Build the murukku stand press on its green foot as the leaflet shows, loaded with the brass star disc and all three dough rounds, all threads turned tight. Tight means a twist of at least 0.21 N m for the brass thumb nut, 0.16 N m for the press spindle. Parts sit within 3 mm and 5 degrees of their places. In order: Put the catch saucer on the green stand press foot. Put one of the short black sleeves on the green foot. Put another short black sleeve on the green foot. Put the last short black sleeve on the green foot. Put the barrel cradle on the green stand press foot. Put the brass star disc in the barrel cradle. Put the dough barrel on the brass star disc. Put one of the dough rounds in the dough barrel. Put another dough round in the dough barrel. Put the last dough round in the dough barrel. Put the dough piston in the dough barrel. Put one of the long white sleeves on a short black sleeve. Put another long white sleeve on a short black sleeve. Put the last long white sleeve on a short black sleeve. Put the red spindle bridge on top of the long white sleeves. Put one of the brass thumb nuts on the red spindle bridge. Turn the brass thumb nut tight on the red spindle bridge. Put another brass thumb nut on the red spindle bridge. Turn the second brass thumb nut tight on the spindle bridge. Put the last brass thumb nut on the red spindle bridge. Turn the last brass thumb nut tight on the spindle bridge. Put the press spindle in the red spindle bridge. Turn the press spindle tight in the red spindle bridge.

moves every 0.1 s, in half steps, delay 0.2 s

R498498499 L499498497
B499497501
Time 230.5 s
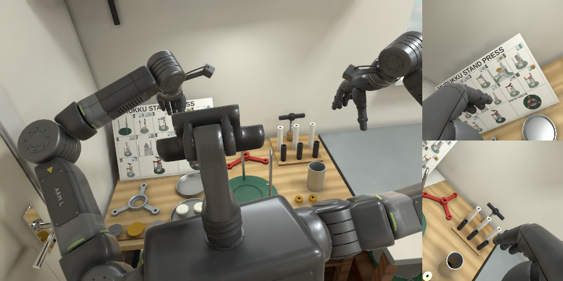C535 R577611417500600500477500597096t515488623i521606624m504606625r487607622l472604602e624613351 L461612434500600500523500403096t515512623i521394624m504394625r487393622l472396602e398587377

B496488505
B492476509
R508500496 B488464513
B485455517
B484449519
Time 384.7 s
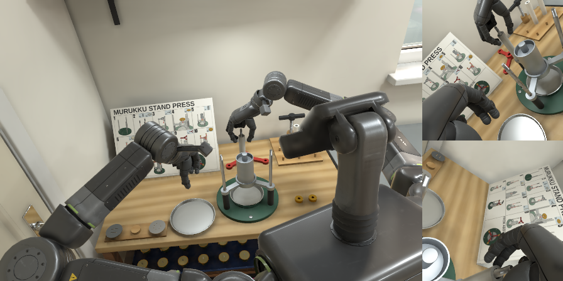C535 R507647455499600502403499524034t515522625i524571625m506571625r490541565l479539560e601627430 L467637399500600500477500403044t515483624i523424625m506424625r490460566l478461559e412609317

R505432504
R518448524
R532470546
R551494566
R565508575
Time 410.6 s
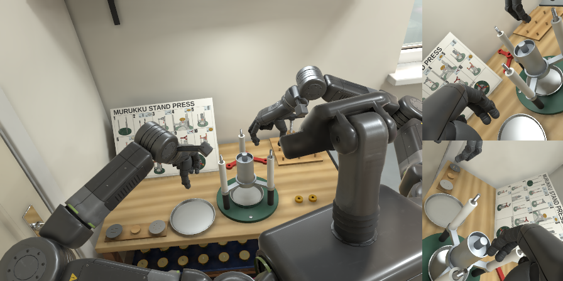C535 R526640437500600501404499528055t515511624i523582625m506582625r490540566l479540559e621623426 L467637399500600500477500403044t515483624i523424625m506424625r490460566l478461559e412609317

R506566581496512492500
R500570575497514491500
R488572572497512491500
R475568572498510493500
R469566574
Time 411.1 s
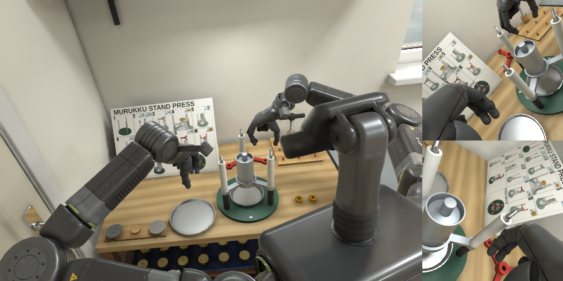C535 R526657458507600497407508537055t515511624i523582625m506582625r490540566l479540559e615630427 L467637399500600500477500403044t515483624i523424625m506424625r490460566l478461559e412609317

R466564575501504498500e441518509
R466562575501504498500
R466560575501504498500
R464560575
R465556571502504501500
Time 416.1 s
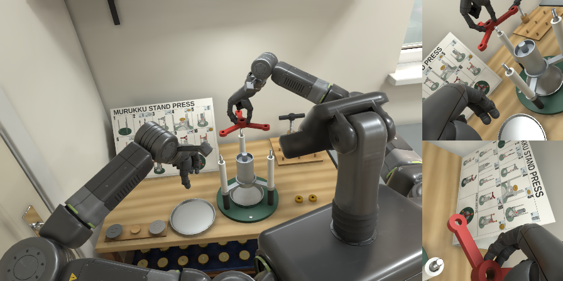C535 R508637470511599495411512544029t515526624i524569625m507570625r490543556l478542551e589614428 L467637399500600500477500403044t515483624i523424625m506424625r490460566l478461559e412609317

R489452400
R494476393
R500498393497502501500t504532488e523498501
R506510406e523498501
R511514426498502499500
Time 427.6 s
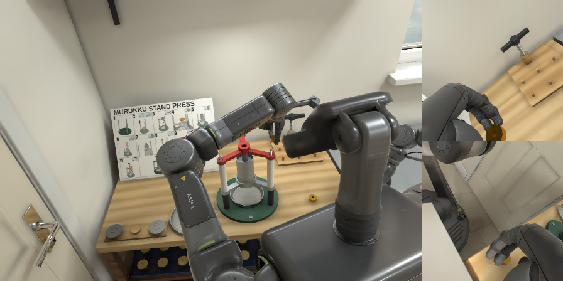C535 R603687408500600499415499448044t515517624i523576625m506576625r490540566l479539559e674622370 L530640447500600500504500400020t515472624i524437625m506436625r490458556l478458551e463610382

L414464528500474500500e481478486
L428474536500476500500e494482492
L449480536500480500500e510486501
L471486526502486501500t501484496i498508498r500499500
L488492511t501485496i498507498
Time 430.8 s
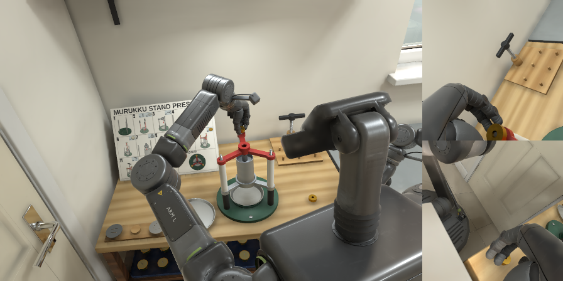C535 R603687408500600500415499448044t515517624i523576625m506576625r490540566l479539559e674622370 L506639456500600500437500422020t516471624i524436625m507436625r490457556l478458551e452620379

L499498497500584500500t500501500i500499500m500499500
L499498496502534501500t499502500i500498500m500498500
L499498496502470501500t499502500i499498500m500498500e466506487
L495498496502426501500t500501500i500497500m500497500
L497498497500408500500t500503500i500496500m500496500
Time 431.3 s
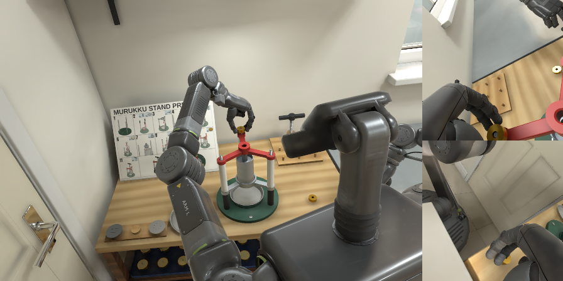C535 R603687408500600499415499448044t515517624i523576625m506576625r490540566l479539559e674622370 L507639457500600500408500462025t516475624i524434625m507434625r490457556l478458551e460620383

L499498497500398500500t500502500r500500501l500500501e454482473
L503496497500394500500i500498500r500501502
L503496497503394499500t499498500i500501500m499500500r500503506l501502505
L501498498503392499500t499494500i500505500m500505500r500502509l501503508
L501498498501388498500i500505500m500505500r500501507e544456514
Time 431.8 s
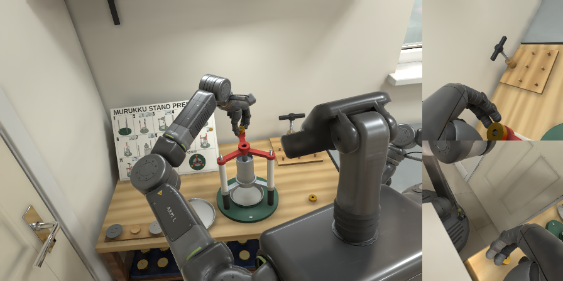C535 R603687408500600500415499448044t515517624i523576625m506576625r490540566l479539559e674622370 L506639456499600499463499407031t516476624i524430625m507430625r490458558l478458552e450615377

L501496498500386500500t500495500i500505500m500505500
L501496498500384500500t501495499i500502499m500501499
L501496498500440500500t502487496i499505498m499505498r500500498l500499498
L499498497500528500500t503479493i498509497m499508496r500500497l501500497e480500492
L495498496498592499500t504479493m500510496r500500497l501499497
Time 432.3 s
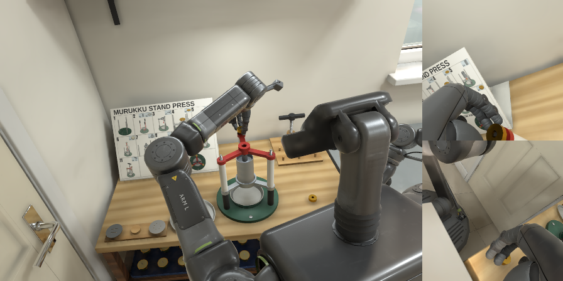C535 R603687408500600499415499448044t515517624i523576625m506576625r490540566l479539559e674622370 L507639456500600500555500417022t514472625i524435625m506434625r490460566l479461560e464607382

L495496496498614499500t503478492i499510497m500510496r500500497l501499497
L496496499500614500500t501479493r500500497
L498496499501612498500r500500497l500500498
L498496499501608498500r500499497l500500498
L498496499501608498500
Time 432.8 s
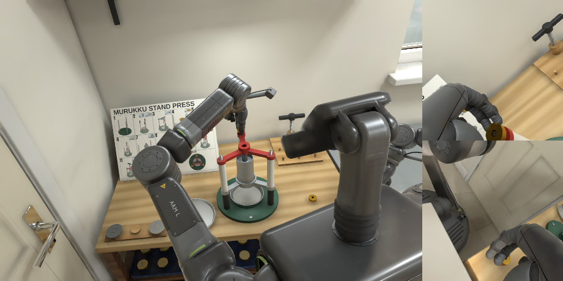C535 R603687408500600500415499448044t515517624i523576625m506576625r490540566l479539559e674622370 L506639456499600500478499402019t516470624i524436625m506436624r490460561l479460555e450615377

L498496499501606498500t500486496i499507498m500506498r500500499
L498496499501596496500t500497500i500502500m500501500r500501501l500500501
L498496499501588496500t500501500i500499500m500499500
L499496497501560498500t499501500i500498500m500498500r500500501
L499498497501498498500t499501500i500498500m500498500
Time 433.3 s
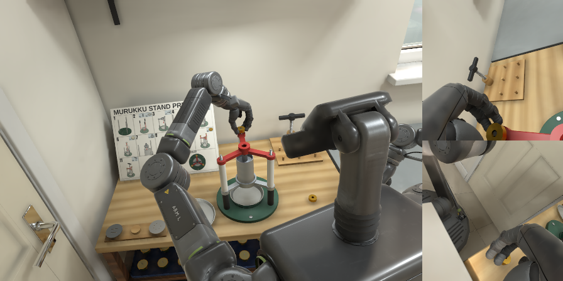C535 R603687408500600500415499448044t515517624i523576625m506576625r490540566l479539559e674622370 L506639457499600500410499456021t517471625i525435625m506435625r490460559l478460554e460619383

L499498496500444500500t499501500i500498500m500497500
L497498495500416500500t499502499i500498500
L499496496501404498500t499503499i500498500m500498500r500500501l501500501
L501498496501398498500t499503500r500500502l500500502e463478478
L503496497501394498500i499499500m500498500r500500503
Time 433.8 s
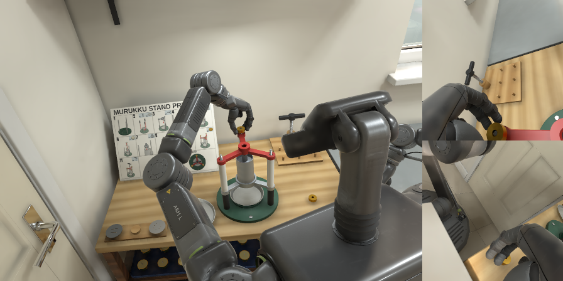C535 R603687407500600500415500448044t515517624i523576625m506576625r490540566l479539559e674622370 L506639457499600500431499428028t516475624i525432625m506432625r490460560l478460554e452620379

L501496496501394498500t499497500i499503500m501502500r500500505l500501504
L501498498501390498500t499495500i499504500m501504500
L501498498500384500500t500495500i500504500e557458520
L501496498500382500500t500496500i500504500m500504500
L501496498500392500500t501496499i500502500m500501500
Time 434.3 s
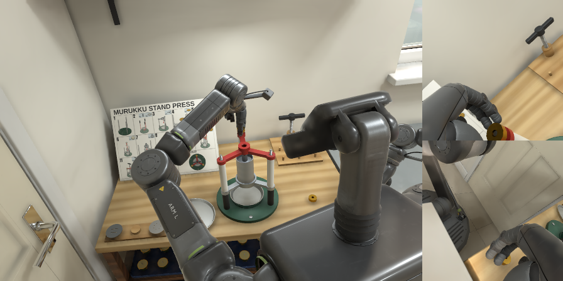C535 R603687408500600499415499448044t515517624i523576625m506576625r490540566l479539559e674622370 L506639456500600500520500402024t515473624i524434625m507434625r490460566l478461559e455611379

L501498498500434500500t502487496i499505498m499505498r500500498l501500498
Lt503479493i498508497m499508496r500500497
Lt503479493i499509497m499510496r500500497l501499497
Lt503479493i499510497m500510496r500500497
L497496497r500500497l500500498
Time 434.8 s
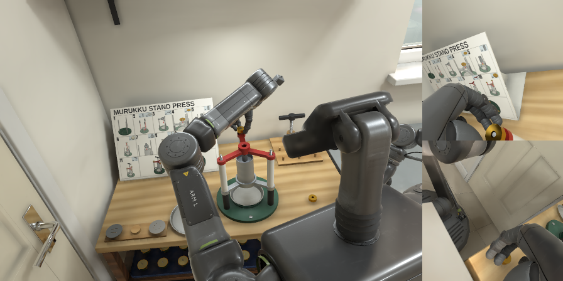C535 R603687408500600499415499448044t515517624i523576625m506576625r490540566l479539559e674622370 L507639457500600501565500424020t515471624i523436625m506435624r490460564l479461557e467608383

L497496497500528500500r500500497l500500498e476496490
L497498497500572500500r500500497l500500498
L497498497500604500500
L497498497500616500500m500509497r500499497l500499498
L499498497500616500500
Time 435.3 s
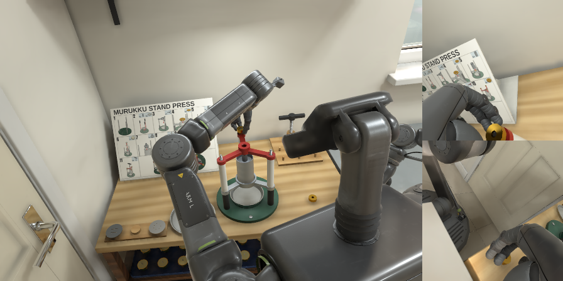C535 R603687407500600500415499448044t515517624i523576625m506576625r490540566l479539559e674622370 L507639456500600500528500404019t516471624i524437625m506436624r490460559l479460554e457610380

L499496497501610498500e468536488
L499496497501608498500t500479493r499499499l500499499
L499496497501606498500
L499498497501604498500t500486496i499506498m500506498
L498498499501594498500t500497499i500502499m500502499r501500500l500501500
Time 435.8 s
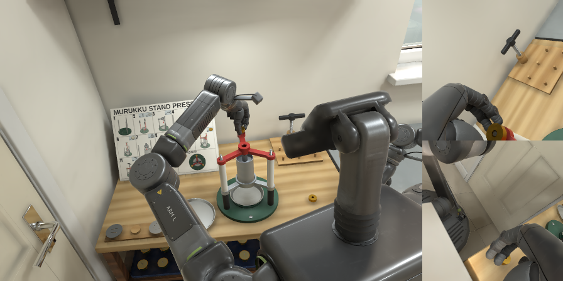C535 R603687408500600500415499448044t515517624i523576625m506576625r490540566l479539559e674622370 L506639456499600500443499418019t516470624i524436625m506436625r490458557l478459552e451619378

L498498499501586498500t500501500i500499500m500499500l500501501
L499496497500556500500t499501500i500499500m500499500
L501498496500496500500t499502500i500499500m500498500r500501500
L499498496500442500500t499502500i500498500m500497500e444510478
L497498495500412500500t499502500i500497500m500497500
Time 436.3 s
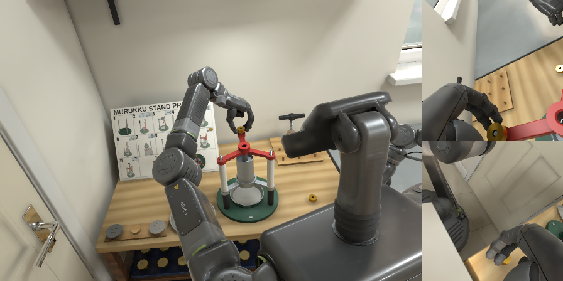C535 R603687408500600499415499448044t515517624i523576625m506576625r490540566l479539559e674622370 L506639457500600500404500471023t517473624i525434625m506434625r491458557l478459552e462619383

L499496496500402500500t500502500r500500501
L501496496503396499500m500498500r500500502l501500501
L503498497503396499500t499501500i499499500r500501504l500500503
L501498498501394498500t499496500i499503500m500503500r499501508l501502507e509456497
L501498498500388500500
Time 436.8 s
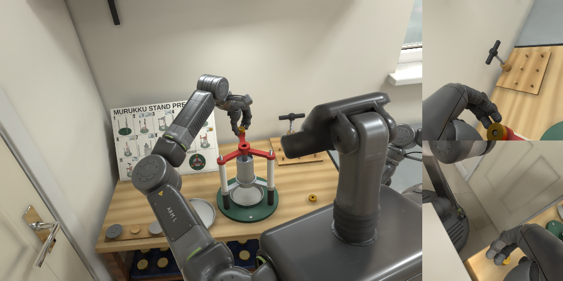C535 R603687408500600500415499448044t515517624i523576625m506576625r490540566l479539559e674622370 L506639456499600500455500411029t516476624i524431625m506431625r491459558l478459553e449617377

L501496498500384500500t499496500i500504500m500504500
L501496498500384500500t500501500i500504500m500504500
L501498498500410500500t501496499i500501500m500501500
L499498497500492500500t502486497i499504499m500505498r500499498l500499498e506494500
L497498495500572500500t502478493i499507497m499508496r500500497l501500497e447510481
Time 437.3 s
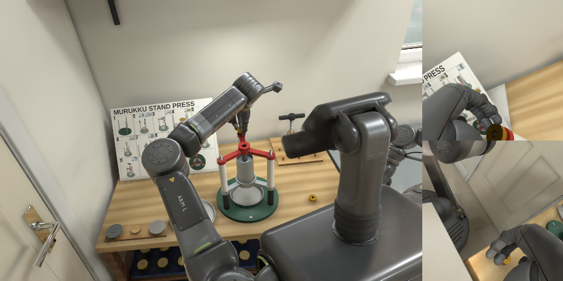C535 R603687408500600499415499448044t515517624i523576625m506576625r490540566l479539559e674622370 L507639457500600500550500413023t515474624i524435625m506435625r490460566l479461560e463607382

L494498494500610500500t502479493i499508497m499510496r500500497l501500497
L495498496500616500500t500479493i499509497m500511496r500500497l501500497
R500498500 L498496499501612498500i498511497r500500497
L498496499501608498500r500500497l500500498
L498498499501608498500t498480493i498510497r500499497l500500498
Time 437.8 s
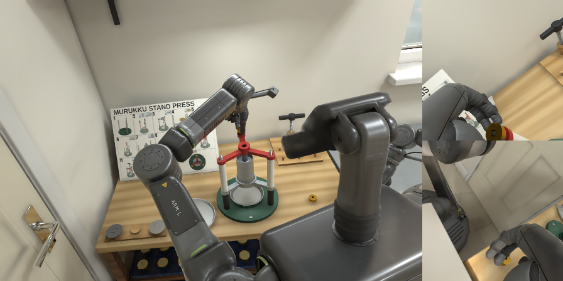C535 R603687407500600500415500448044t515517624i523576625m506576625r490540566l479539559e674622370 L507639456499600500485500401019t518470624i524436625m506435625r490460562l479461556e450614377

L498498499501608498500t498483495i499508498m500509497r500500498
L498498499501600498500t499493498i500503499m500504499r500500501l501500500
L498498499501590498500t500501500i500499500m500499500l500500501
L498498499501576498500
L499498497501522498500t499501500i500499500m500498500l500500501
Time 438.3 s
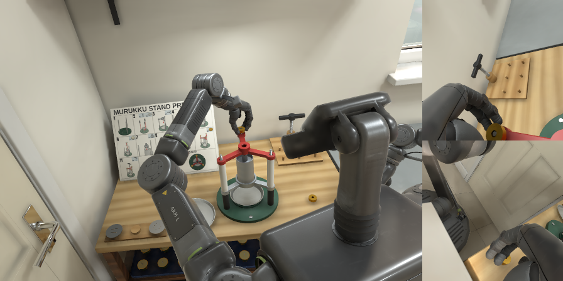C535 R603687408500600500415499448044t515517624i523576625m506576625r490540566l479539559e674622370 L506639456499600500413499451020t518471624i524435625m506435625r490460559l479461554e458620382

L501498496500460500500t499502500i500498500m500497500
L497498495500420500500t499502500i500497500m500497500
L499496496501406498500
L501496496501398498500t500502500m500499500r500500501l501500501e458480474
L503496497501394498500t499502500m500499500r500500502l500500502
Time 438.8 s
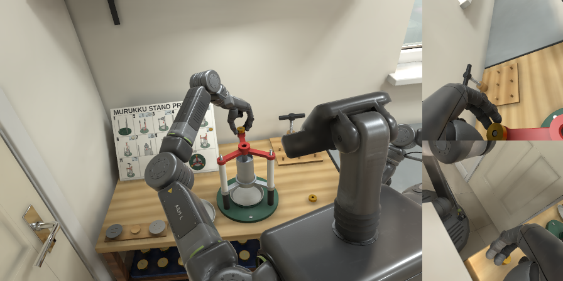C535 R603687408500600500415499448044t515517624i523576625m506576625r490540566l479539559e674622370 L506639456499600500421499438027t518474624i524432625m506431625r490460560l479461555e452621379

L501498496501394498500t498499500m500501500r500500505l500500504
L501498498501392498500t498496500i500503500m500504500l500500504
L501498498500386500500
L501496498500384500500t499496500i500503500m500504500e575456528
L501496498500386500500t500501500i500504500m500503500
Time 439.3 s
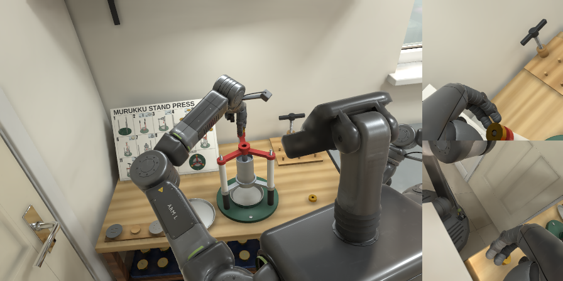C535 R603687408500600499415499448044t515517624i523576625m506576625r490540566l479539559e674622370 L506639456500600500515500401024t515473624i524433625m506434625r490460565l479461560e454612379

L501496498500420500500t500498500i500499501m500501500
L501498496499464502500t502489497i499502499m500503498r500499499l500500498
L497498495t502480494i498507497m500508496r500500497
Lt503478493i499509497m499511496l501500497
Lt502482494i499508498m499510496r500500497
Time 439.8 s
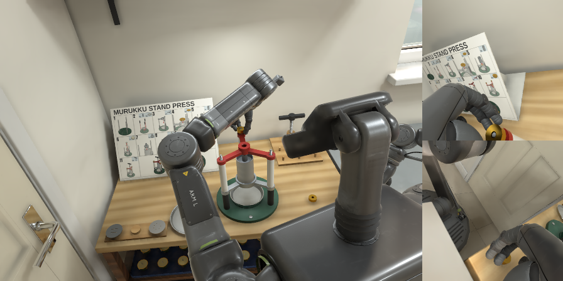C535 R603687408500600499415499448044t515517624i523576625m506576625r490540566l479539559e674622370 L507639457500600500565501424021t515471624i524435625m506434625r490460565l478461559e467607383

L497496497500516500500t502480493i499508498m499510496r500500497l501499497
L497496497498560499500m500510496r500500497e452510485
L497498497499598497500t501480493r500500497l500500498
L497498497501614498500r500499497l500500498e423530472
L497498497501614498500
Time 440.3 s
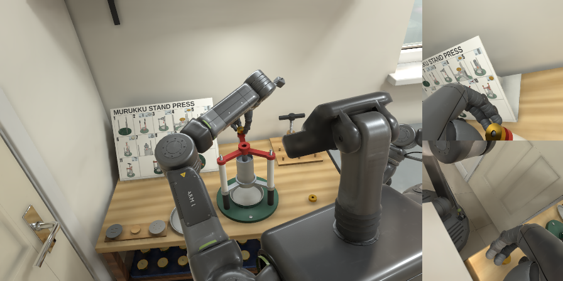C535 R603687408500600500415499448044t515517624i523576625m506576625r490540566l479539559e674622371 L507639456500600499533499406019t517470624i524435625m506435625r490460560l479460554e458610380

L498496499501612498500t498481493r500499498l500499498
L498496499501610498500
L498496499501608498500
L498498499501606498500t498485495i499507498m500508497r499499499l500499499
L500496500501598498500t499494498i500503499m500503499r500499500l500499500
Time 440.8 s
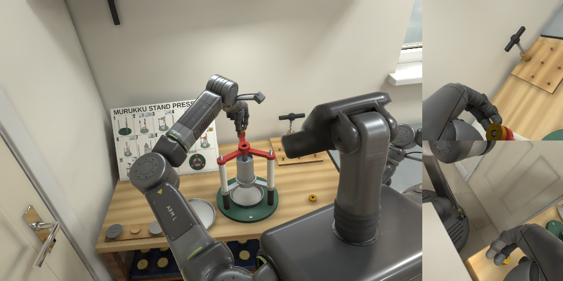C535 R603687408500600500415499448044t515517624i523576625m506576625r490540566l479539559e674622370 L506639456499600499448499415019t517470624i524435625m506435625r491459557l479459552e451619378

L501496498501588498500t500501500i500499500m500499500r500500501l500500501
L501496498501572498500t500501500l500501501
L499498497501516498500t500501500i500498500m500498500r500501500e513492504
L499498496500456500500t500501500i500498500m500497500
L497498495502418501500t499501500i500497500m500497500
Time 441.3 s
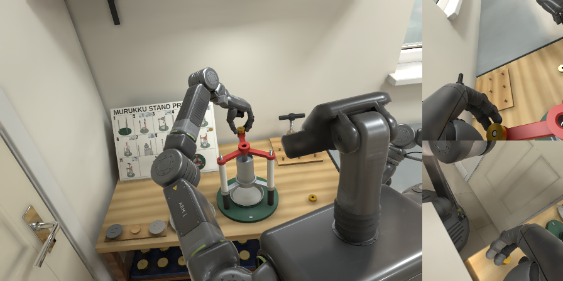C535 R603687408500600499415499448044t515517624i523576625m506576625r490540566l479539559e674622370 L507639457500600500405500469024t518474624i524434625m506434625r490459558l478459552e462619384

L499498496503404499500
L501498496501398498500t499502500m500499500r500500502l501500501
L503496497501394498500t499502500i500499500m500499500r500500504l501501504e482464484
L503496497501394498500t498499501i500501501m500501501r500501508l501502507
L501496498500390500500t498496501i500503501m500504501l500501506
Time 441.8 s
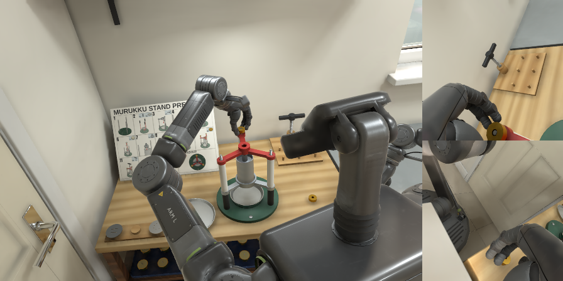C535 R603687408500600500415499448044t515517624i523576625m506576625r490540566l479539559e674622370 L506639456499600500450499413028t517475624i524431625m506431625r491459558l478460553e449617377

L501498498500388500500i500504500
L501498498500384500500t500498500i500502500m500501500e574458525
L501498498500394500500t501492498i499504499m500503498l500500499
L499496497500464500500t502484495i499508498m500507497r500499498l501500497
L499496497500552500500t503476492i498511497m500511496r500500497
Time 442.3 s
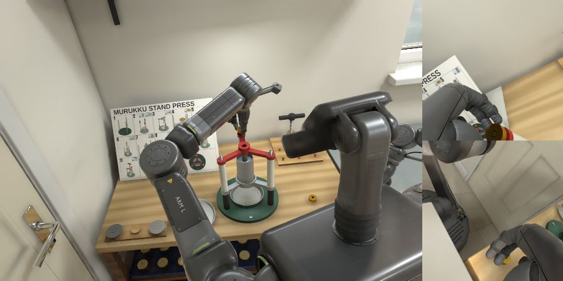C535 R603687408500600499415499448044t515517624i523576625m506576625r490540566l479539559e674622370 L507640456500600500545500411023t514472625i524434626m506434626r491460566l479461560e463607381

L495496496500604500500t504478492m500511496l501499497e425526472
L497496497500616500500t503477492i498510497m500511496r499500497
L499496497500614500500t501478492m500510496l500500498
L498496499499610497500r500500497l500500498
L498496499499608497500t499479493l500500498
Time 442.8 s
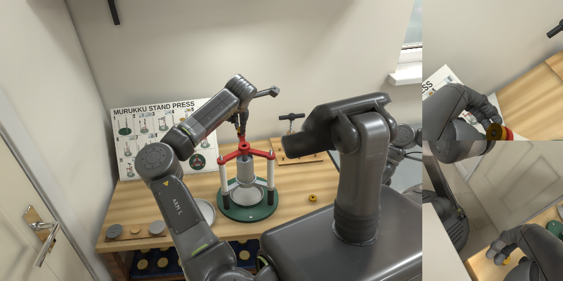C535 R603687408500600500415500448044t515517624i523576625m506576625r490540566l479539559e674622370 L506640456499600500492500400019t517470624i523435625m506436625r490460562l479460556e450613377

L498496499501608498500t499480494m500509497r500499497l500499498
L499496497501602498500t499490497i500505498m500504498r500500499l500500499
L499496497501592496500t500499500i500499500m500499500r500500501l500500501
L498496499499584497500t500501500
L501496498500540500500t500501500i499498500m500499500
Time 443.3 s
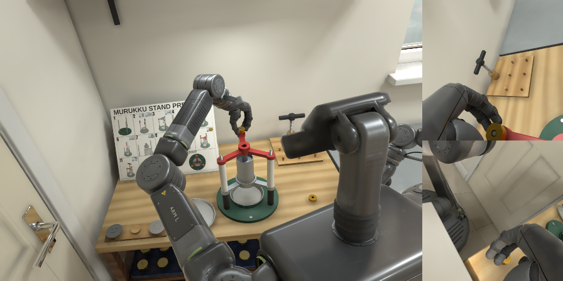C535 R603687408500600500415499448044t515517624i523576625m506576625r490540566l479539559e674622370 L506640456499600500415499447020t516471624i524435625m506435625r490460559l479460553e457620382

L501496496500476500500t500502500i500499500m500498500e476498488
L497498495500430500500t500501499i500497500m500497500
L497498495501410498500t499503499i500497500m500496500r500500502l500500502
L501500496501400498500
L501496496501396498500r500500502l500500503e472468481
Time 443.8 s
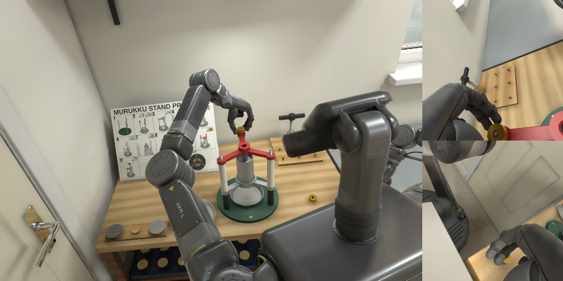C535 R603687407500600500415499448044t515517624i523576625m506576625r490540566l479539559e674622370 L506639456499600500424499435028t517475624i523431625m506432625r490460561l478460555e453619379

L503496497500394500500t499501500r500500502
L501496498500392500500t499496500i500505500m500504500r500500504l501501503
L501498498501388498500
L501498498500384500500i500505500m500504500e568458523
L501498498500382500500t500497500i500501500m500504500
